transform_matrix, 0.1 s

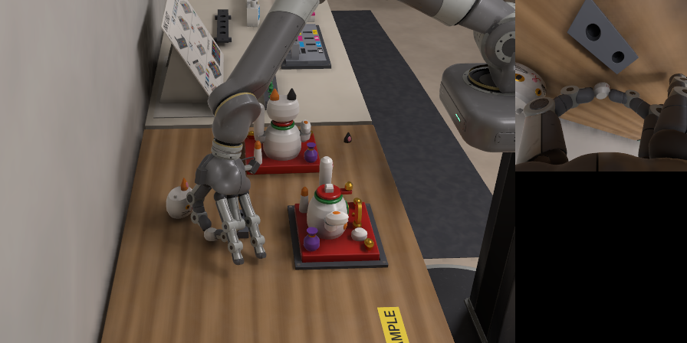R 698 237 23, 19 20 -96, -64 77 3, 22, tips 0 -23 158, 30 117 164, 0 22 159, -30 117 163. Base. Camera 647 1365 904, -3 -84 -54, -100 4 0
matrix: -0.742 -0.643 0.192 0.698 -0.611 0.765 0.203 0.237 -0.277 0.034 -0.960 0.023; gripper: 0.022; thumb: 0.000 -0.023 0.158; index: 0.030 0.117 0.164; middle: 0.000 0.022 0.159; ring: -0.030 0.117 0.163
base: 0.000 0.000 0.000

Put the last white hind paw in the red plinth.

matrix: -0.742 -0.643 0.190 0.696 -0.611 0.765 0.203 0.235 -0.276 0.034 -0.961 0.062; gripper: 0.007; thumb: 0.000 -0.019 0.156; index: 0.030 0.110 0.169; middle: 0.000 0.016 0.156; ring: -0.030 0.109 0.168
